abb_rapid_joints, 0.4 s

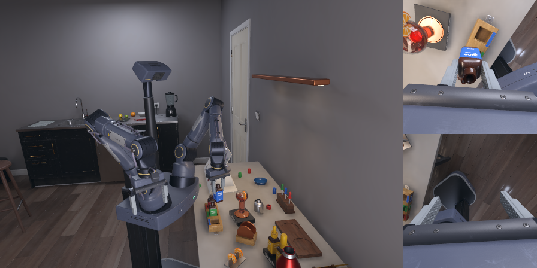R joints -5 -20 -26 111 -28 81 13, 240 -411 328, 0 0 -100, -50 -87 0, 110. L joints -15 32 27 114 -36 57 25, 340 20 194, 0 1 -100, -65 -76 -1, 39. Torso joints 575. Base. Camera 759 -1059 808, -41 88 -26, 91 41 -4
T_ROB_R: MoveAbsJ [-5.1,-20.3,-25.8,111.1,-27.8,81.1,13.0], vmax, fine, tool0;
T_ROB_R: g_MoveTo 110.0;
T_ROB_L: MoveAbsJ [-15.2,32.1,27.2,114.5,-36.1,56.8,25.2], vmax, fine, tool0;
T_ROB_L: g_MoveTo 39.4;
Set_torso [574.8];
Set_base [0.0,0.0,0.0];

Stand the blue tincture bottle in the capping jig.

T_ROB_R: MoveAbsJ [-5.1,-20.3,-25.9,111.2,-27.8,80.9,13.0], vmax, fine, tool0;
T_ROB_L: MoveAbsJ [-18.7,45.6,27.1,112.8,-46.8,50.3,20.8], vmax, fine, tool0;
T_ROB_L: g_MoveTo 0.0;
Set_torso [576.0];
